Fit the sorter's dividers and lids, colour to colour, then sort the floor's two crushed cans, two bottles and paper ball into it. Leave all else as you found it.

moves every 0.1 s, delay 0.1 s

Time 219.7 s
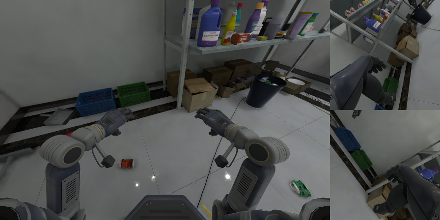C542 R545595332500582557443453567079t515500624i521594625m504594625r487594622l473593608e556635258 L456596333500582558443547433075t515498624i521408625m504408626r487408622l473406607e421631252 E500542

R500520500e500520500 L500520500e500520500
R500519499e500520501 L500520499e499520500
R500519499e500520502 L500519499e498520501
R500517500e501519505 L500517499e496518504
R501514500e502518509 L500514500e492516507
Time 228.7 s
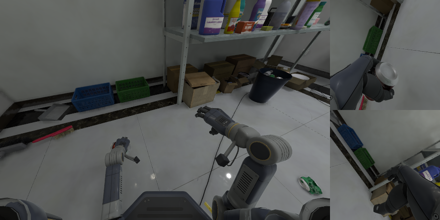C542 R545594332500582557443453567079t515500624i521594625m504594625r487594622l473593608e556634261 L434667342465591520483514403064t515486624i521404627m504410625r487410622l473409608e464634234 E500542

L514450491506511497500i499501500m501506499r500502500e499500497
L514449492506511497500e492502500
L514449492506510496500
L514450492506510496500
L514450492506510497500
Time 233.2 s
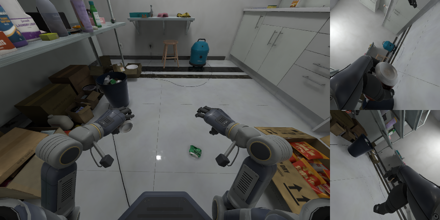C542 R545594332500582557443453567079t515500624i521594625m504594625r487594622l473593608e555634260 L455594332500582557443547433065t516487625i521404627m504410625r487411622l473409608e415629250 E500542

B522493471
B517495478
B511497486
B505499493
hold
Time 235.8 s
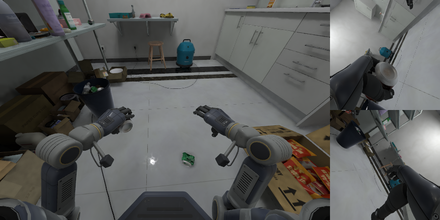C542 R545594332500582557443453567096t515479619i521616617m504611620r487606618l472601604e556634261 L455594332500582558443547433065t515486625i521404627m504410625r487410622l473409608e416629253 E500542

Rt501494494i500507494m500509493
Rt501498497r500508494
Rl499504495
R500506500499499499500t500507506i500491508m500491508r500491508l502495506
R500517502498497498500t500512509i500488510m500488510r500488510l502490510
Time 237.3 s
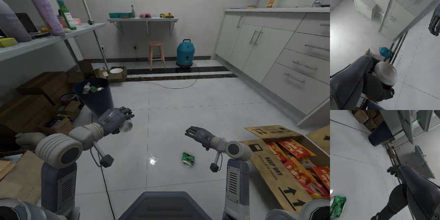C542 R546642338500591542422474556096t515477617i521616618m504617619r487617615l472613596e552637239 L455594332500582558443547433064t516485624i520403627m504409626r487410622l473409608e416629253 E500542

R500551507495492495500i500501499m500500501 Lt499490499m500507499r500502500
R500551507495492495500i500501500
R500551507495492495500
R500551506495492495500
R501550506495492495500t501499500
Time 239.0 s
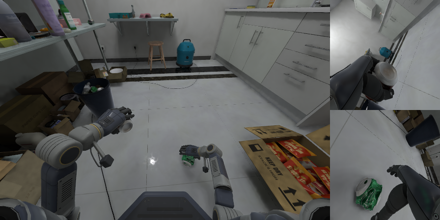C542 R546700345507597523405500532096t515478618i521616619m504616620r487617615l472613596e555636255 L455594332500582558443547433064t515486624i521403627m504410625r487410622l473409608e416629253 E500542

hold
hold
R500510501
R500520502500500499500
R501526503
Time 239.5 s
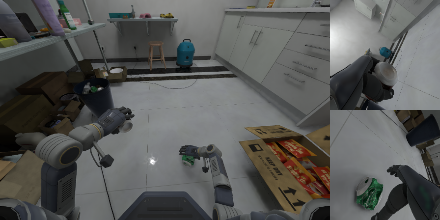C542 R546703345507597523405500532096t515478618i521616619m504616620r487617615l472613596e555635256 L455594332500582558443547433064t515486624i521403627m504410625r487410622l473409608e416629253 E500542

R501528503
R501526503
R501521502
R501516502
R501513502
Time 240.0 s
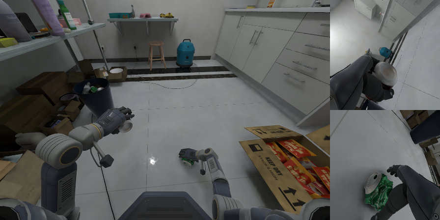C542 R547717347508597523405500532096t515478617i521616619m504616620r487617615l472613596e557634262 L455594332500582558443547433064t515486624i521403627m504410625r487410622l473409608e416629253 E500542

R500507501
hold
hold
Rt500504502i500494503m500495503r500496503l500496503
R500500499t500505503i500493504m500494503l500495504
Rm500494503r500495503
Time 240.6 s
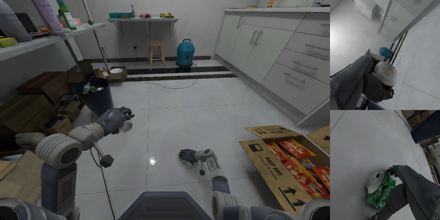C542 R547719347508597523405500532096t515479618i521613620m504614622r487615617l472611597e557633265 L455594332500582558443547433064t515486624i521403627m504410625r487410622l473409608e416629253 E500542

Ri500495503m500494503r500494503l500496503
Rt500505503i500495503r500495503l500493505
Ri500494502m500495501r500495503
Rt500505502i500494502m500495500r500495501
Rt500502500i500499500m500496500r500494501
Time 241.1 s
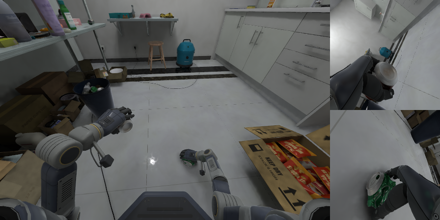C542 R547719347508597523405500532096t515484622i521605624m504606625r487608621l472603603e557633264 L455594332500582558443547433064t515486624i521403627m504410625r487410622l473409608e416629253 E500542

Rt500503501m500494501r500495500
Rm500494501r500495500
Rt500501500m500494500r500495500l500503498
Rm500496500r500495500
Rm500495500r500495500l500503498
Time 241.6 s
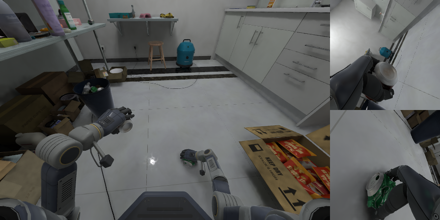C542 R547719347508597523405500532096t515484621i521605625m504597625r487599622l472603603e557633264 L455594332500582558443547433064t515486624i521403627m504410625r487410622l473409608e416629253 E500542

Rm500495500r500495500l500502499
Rm500495500r500499500l500502499
Rt500506502i500497501m500501500r500499500
Rt500511503i500495502m500499500r500499500l500499501
Rt500516504i500492502m500498500r500498500l500498501
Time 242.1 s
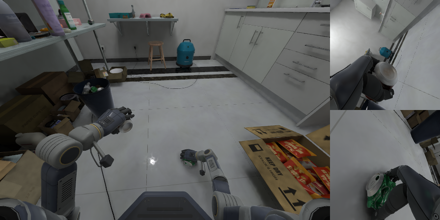C542 R547719347508597523405500532096t515485621i521603625m504595625r487596621l472607601e557633264 L455594332500582558443547433064t515486624i521403627m504410625r487410622l473409608e416629253 E500542

Rt499514503m500495500r500497501
Rt498511502i500492502m500493500r500495501
Rm500492500l500502499
Rr500496501
hold
R501498500t497508501m501492500l500498501
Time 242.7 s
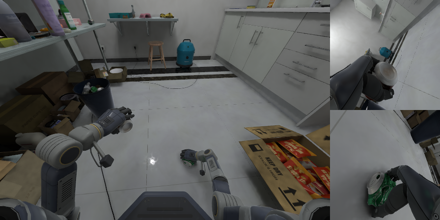C542 R547719347508597523405500532095t516490623i520603625m503597625r487598622l471607601e557633264 L455594332500582558443547433064t515486624i521403627m504410625r487410622l473409608e416629253 E500542

R500489500
R500477500
R500464501t496508501i501493502l500501499
R500455500500501500500
R499450498501502501500
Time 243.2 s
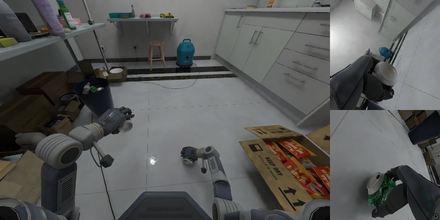C542 R547705347508597523405500532095t515490623i521603625m504597625r487598622l472605601e556635258 L455594332500582558443547433064t515486624i521403627m504410625r487410622l473409608e416629253 E500542

R499449496502503502500
R500448495503506504500
R500448494505508505500
R500448492506508505500
R500448492505508505500
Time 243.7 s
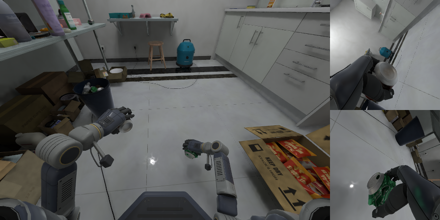C542 R547679344505596529409493541095t515490623i521603625m504597625r488598622l472606601e554636249 L455594332500582558443547433064t515486624i521403627m504410625r487410622l473409608e416629253 E500542

R499449493505508505500 Lt501489499
R499449492506508505500
R500449492506508505500
R500449492505508505500
R499449492505508505500t498507501i500493502l500501500
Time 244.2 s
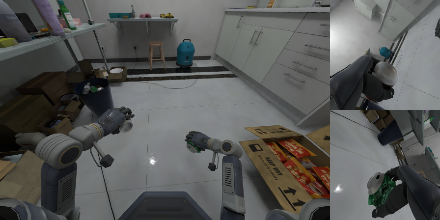C542 R546650340502592539418479553095t515490623i521603625m504597625r488598622l472606601e553637242 L455594332500582558443547433064t516485624i521403627m504410625r487410621l473409608e416629253 E500542

R499449492506508505500
R500449492506508505500 Lt499490499i500501500
R500449492505508505500l501498501
R499449492505508505500
R499449492506508505500
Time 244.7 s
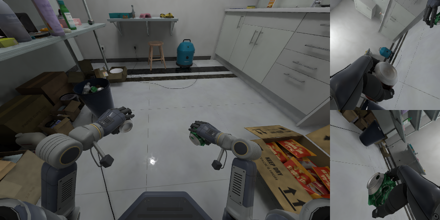C542 R546621336500588548430466562095t515490623i521603625m504597625r488598622l472605601e553637243 L455594332500582558443547433064t516486624i521403627m504410625r487410621l473409608e416629253 E500542

R499451492506507504500
R499454492505507504500t498506501i499492502l500501499
R499461494504506504500
R500469495503505503500
R500482497
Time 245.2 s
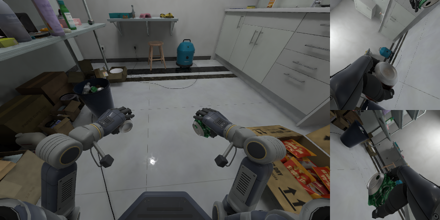C542 R545597333500583556441455567095t515489623i521602626m504596625r488598622l472605601e556635257 L455594332500582558443547433064t516486624i521403627m504410625r487410621l473409608e416629253 E500542

hold
hold
hold
hold
R500498499 L500498499
R500495499e500496498 L500495499e500495500
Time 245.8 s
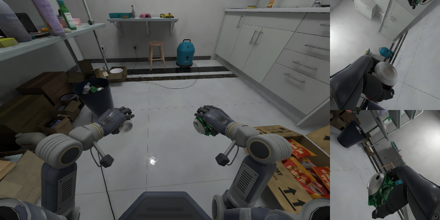C542 R545594332501582557443454568095t515488623i521601626m504596626r488597622l472606601e556634262 L455594332500582558443547433064t516486624i521403627m504410625r487410621l473409608e416629253 E500542

R500491500e499492497 L500491500e501492499
R500488500e499489497 L500488500e502489499
R500486499e500487498 L500486499e501486500
R501483499e500484498 L500483499e500483500
R500480500e500481499 L500480500e499480501
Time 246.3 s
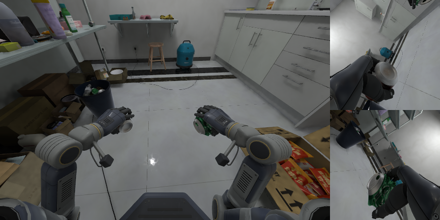C542 R545594332501582557443454568095t515488623i521601626m504596626r488597622l472606601e557635262 L455594332500582558443547433064t516486624i521403627m504410625r487410621l473409608e416630253 E500542

R500477500e500479502 L501477500e498478503
R500474499e501477506 L501474499t498489499e495476505
R500474499e501478505 L500474499e495476504
R500477499e500479502 L500477499e498478502
R501478500e500480501 L500478499e499479502
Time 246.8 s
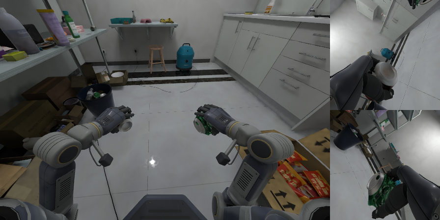C542 R545592332501582557443454568095t515488623i521601626m504596626r488597622l472606601e557635264 L455592332500582558443547433064t515486624i521403627m504410625r487410621l473409608e414629255 E500542

R501478500e500480500 L500479500e499479501
R500479499e500480498 L500479500e500480499
R500479499e499480498 L500479499e501480499
R500479500t499508501i500495501l500501500e499480499 L500478499e501480500
R500478500e500479500 L500478499e500479501
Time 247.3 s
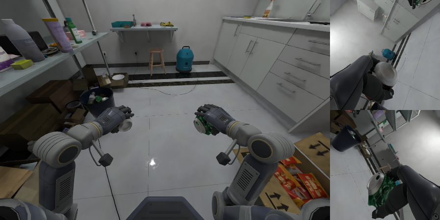C542 R545592332501582557443454568095t515489623i521601626m504596626r488597622l472606601e557633264 L455592332500582558443547433064t515486624i521403627m504410625r487410621l473409608e414627255 E500542

R500479499e500480498 L500480499t501489499r500502501e501480499
R500479499i500494502l500498501e500480499 L500479499e500480500
R500479499e500480499 L500479500e500480500
R500478499e500480500 L501478500e499479501
R500479499l500501499e499480498 L500479499e500479500
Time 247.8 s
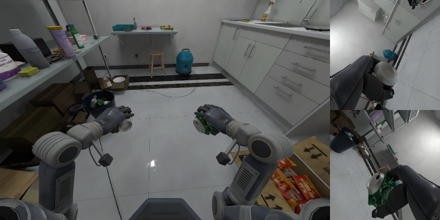C542 R545592332501582557443454568095t515490623i521603625m504596626r488597622l472605602e557634264 L455592332500582558443547433064t516486624i521403627m504410625r487410622l473409608e414629255 E500542

R500478500e500480500 L500478499t499489499r500501500e500479501
R501479500e500480499 L500479499e500480500
R501480499e499480498 L500480499e501480499
R500479499e500480499 L500478499e500479501
R500478499e500480499 L501478499e500479501
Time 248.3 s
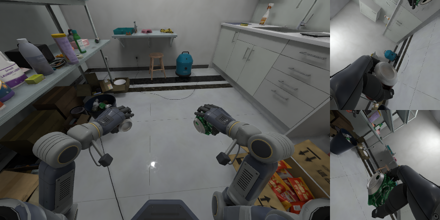C542 R545592332501582557443454568095t515490623i521603625m504596626r488597622l472606601e557634264 L455592332500582557443547433064t515486624i521403627m504410625r487410622l473409608e414629255 E500542

R500478499e500479500 L500479500e500479500
R500479499e499480498 L500479500e501480499
R500479500e499480498 L500479499e501479500
R500478499e500479500 L500478499e500479501
R500478499e500479501 L500478499e499479501
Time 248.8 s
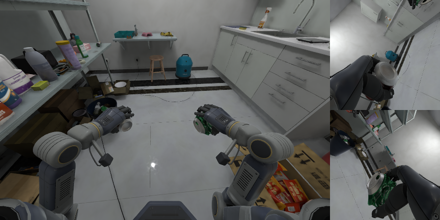C542 R545592332501582557443454568095t515490623i521603625m504596626r488597622l472606601e557635264 L455592332500582557443547433064t515486624i521404627m504410625r487410622l473409608e414629255 E500542

R501478499e500480500 L500478499e499479501
R501479499e500480499 L500479499e500479500
R500479499e500480499 L501479499e501480500
R500480500e499480498 L501480499e501480499
R500479500e500480498 L500479499e500480499
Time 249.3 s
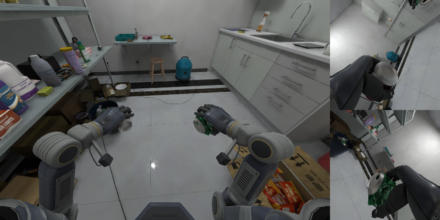C542 R545592332501582557443454568095t515490623i521603625m504596626r488597622l472606601e557634264 L455592332500582558443547433064t515486624i521404627m504410625r487410622l473409608e414629255 E500542

R500477499e500479500 L500478499e499479501
R500478499e500479499 L500479499e500479501
R500479499t497507501i501493502e499480498 L500479499e501480500
R501478499e500479500 L500478499e500479501
R501478499e500479500 L501478499e500479501
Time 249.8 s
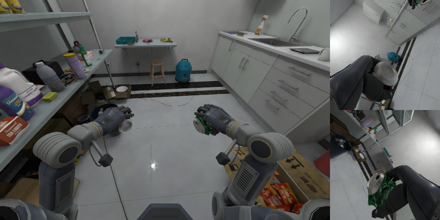C542 R545592332501582557443454568095t515490623i521603625m504596626r488597622l472606601e557635264 L455592332500582557443547433064t515486624i521404627m504410625r487410622l473409608e414629255 E500542

R500480499e499481496 L500480499e502481498
R500483499e498482491 L500483499e506483495
R500486499e498485491 L500486499e507486494
R500490499e499489495 L501490499e503490498
R500493499e500494499 L500493500e500494501
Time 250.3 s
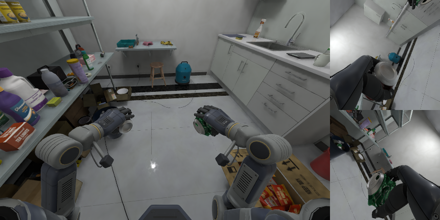C542 R545594332501582557443454568095t515489623i522602625m504596626r488597622l472606601e556635261 L455594332500582558443547433064t515486624i521404627m504410625r487410622l473409608e417630253 E500542

Le498497502
L500498499
hold
R501498499
hold
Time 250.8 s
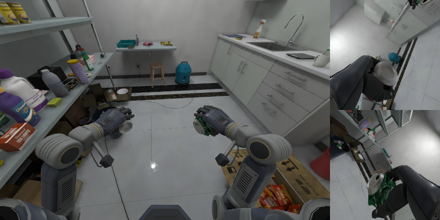C542 R545594332501582557443454568095t515489623i522602625m504596626r488598622l472606601e557634261 L455594332500582558443547433064t515486624i521404627m504410625r487410622l473409608e417629253 E500542

hold
B499498497
B497491489
B493483479
R503499498501500501500 B490474469
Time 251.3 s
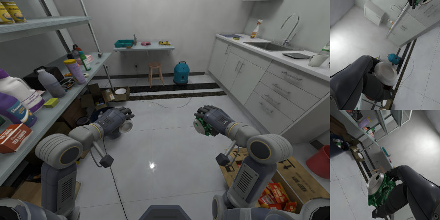C542 R546594332501582557442454568095t515489623i522602625m504596626r488598622l472606601e557634262 L456594332500582557443547433064t515486624i521404627m504410625r487410622l473409608e417629252 E500542

R504499498 B486467459
B483460450
Rt499507502i499493502 B481454442
Lt501489500 B478449436
R501500499 B476446430
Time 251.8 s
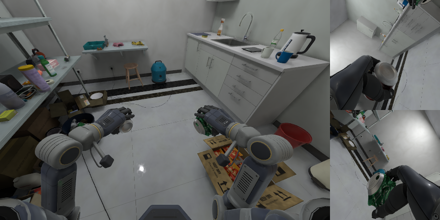C542 R546594332500582557443453567096t515487622i521602626m504596626r488597622l472606601e553634263 L456594332500582558443547433064t515486624i521404627m504410625r487410622l473409608e413629252 E500542

B474443426
Ri500496501m501495500 B473440424
B473439423
Lt499489499r501501500 B473440423
B474441425
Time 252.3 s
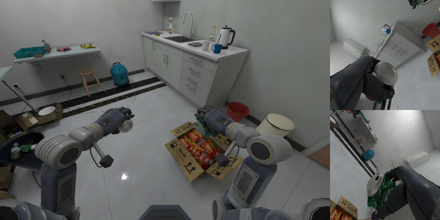C542 R545594332500582557443453567096t514485622i521600626m504594626r488596622l472606601e551634264 L455594332500582558443547433064t516486625i521403627m504409625r487410622l473409608e412629251 E500542

B475444428
B477447433
B479452439
B482457446
B484464454
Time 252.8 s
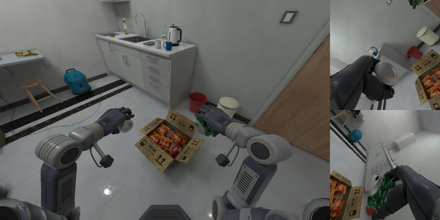C542 R545594332500582557443453567096t514485622i521600626m505594626r488596622l472606601e552634263 L455594332500582558443547433064t516485625i521403627m504409625r488410622l473409608e412629252 E500542

B488471463
Rt501512503i499497501 B492479473
B495487483
B498494492
B503496494
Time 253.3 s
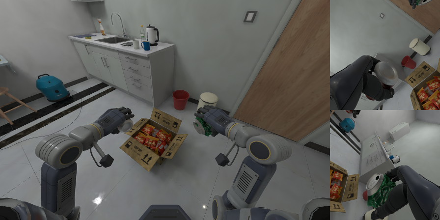C542 R545594332500582557443453567096t516486622i521601626m505595626r488596622l472606601e555634261 L455594332500582558443547433064t516485625i521403627m504409625r488410622l473409608e415629253 E500542

Lt498490499r500501500 B509491488
B515482479
Rt498510502m500495500 B520474469
B524468461
B528462454
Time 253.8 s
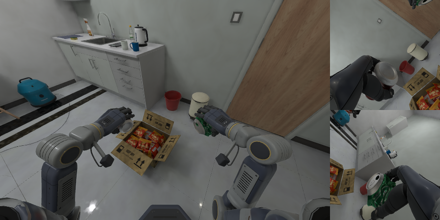C542 R546594332500582557443453567096t516487622i520602626m504595626r488596622l472606601e555634261 L456594332500582558443547433064t515485625i521403627m504409625r488410622l473409608e415629251 E500542

B532457448
B535453442
B538450438
B539448436
B540446434
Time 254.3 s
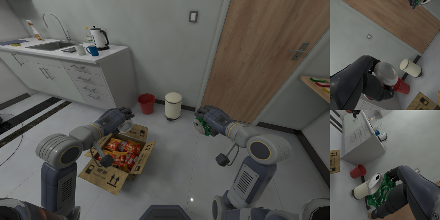C542 R546594332500582557443453567096t516488622i520602625m504596626r487596622l472606601e553634260 L456594332500582558443547433064t515485625i521403627m504409625r488410622l473409608e413629249 E500542

Rt497509502i501495502m500494500 B540445433
B539446435
B538449437
B536452441
B533456445
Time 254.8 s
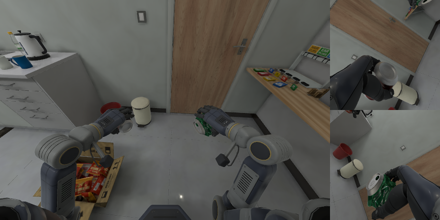C542 R545594332500582557443453567096t514487622i521601626m504595626r487596622l472606601e556634261 L455594332500582557443547433064t515485625i521403627m504409625r488410622l473409608e416629253 E500542

B530460451
Lt500490499m501507500r499501500 B526466458
B522473466
B516480474
B511486482
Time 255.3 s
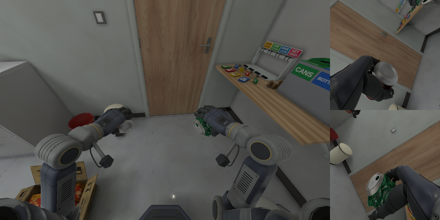C542 R545594332500582557443453567096t514487622i521601626m504595626r487596622l472606601e554634260 L455594332500582557443547433064t515485624i521403627m504409626r487409622l473409608e414629251 E500542

B505493492
B504500495
B509504490
B518507481
B528510472
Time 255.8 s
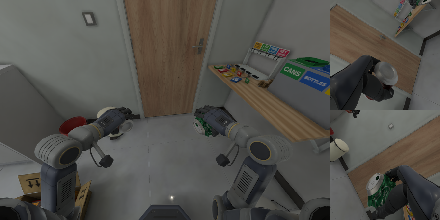C542 R545593333500582558443453567096t514487622i521601626m504595626r487596622l472606601e557634262 L455593332500581558443548433064t515485624i521403627m504409626r487409622l473409608e417629253 E500542

B536512463
B543514456
B549516449
Rt500510502i499496501 B554517443
B558518439
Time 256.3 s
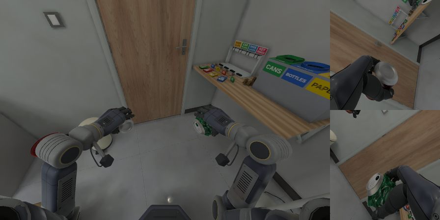C542 R545594333500582557443453567096t514487622i521601626m504595626r487596622l472606601e557634260 L455594332500582558443547433064t515485624i521403627m504409626r487409622l473409608e417629249 E500542

B561519436
B563520434
B564520433
B563520433
B561519435
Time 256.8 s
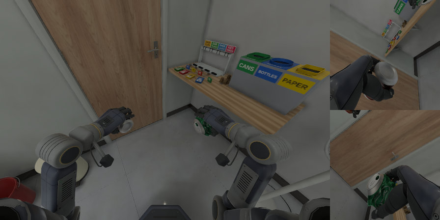C542 R545594332500582557443453567096t515488622i520602626m504595626r487596622l472606601e557634259 L455594332500582557443547433064t515485624i521403627m504409626r487409622l473409608e417629248 E500542

B559518439
B555517443
B549516448
B542515455
Rt498509502m501494500 B535512463
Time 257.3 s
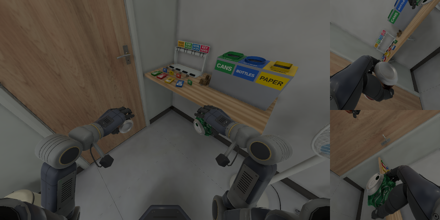C542 R545594332500582557443453567096t515488622i520602625m504595626r487596622l472606601e557634259 L455594332500582557443547433064t515485624i521403627m504409626r487409622l473409608e417629249 E500542

B528510470
B520507479
Lt501490499m500507499r501502500 B511504488
hold
hold
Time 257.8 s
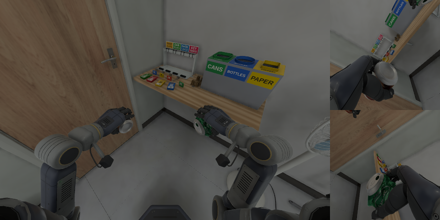C542 R545594332500582557443453567096t515487622i521602626m504595626r487596622l472606601e557634260 L455594331500582557443547433064t516485624i521403627m504409626r487410622l473409608e417629252 E500542

hold
hold
hold
hold
hold
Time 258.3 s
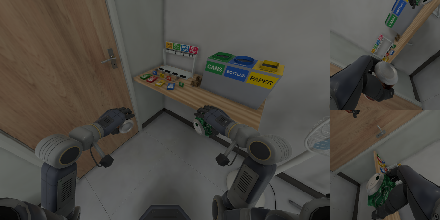C542 R545594332500582557443453567096t515487622i521602626m504595626r487596622l472606601e557634261 L455594332500582557443547433064t516485624i521403627m504409625r488410622l473409608e416629253 E500542

hold
B501501499
B506503493
Lt498490499 B515507483
B525511472
B533514463
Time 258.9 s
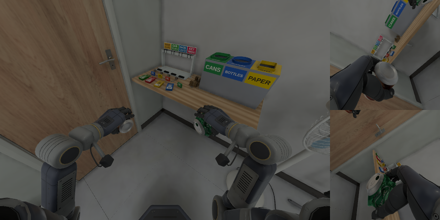C542 R545594333500582558443453567096t515487622i521602626m504595626r487596622l472606601e556634262 L455593332500582558443547433064t516485624i521403627m504409625r488410622l473409608e416629255 E500542

B540517455
B546519448
B552521442
B557523437
B560524434
